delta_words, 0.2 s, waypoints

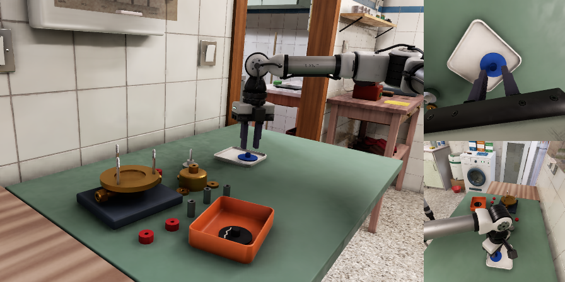R 124 276 911, -1 100 -1, 95 1 33, 28. Base. Camera 1183, 2 29 96, 100 -5 0

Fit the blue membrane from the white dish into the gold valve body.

R left 2 down 10 near 1 B500500500
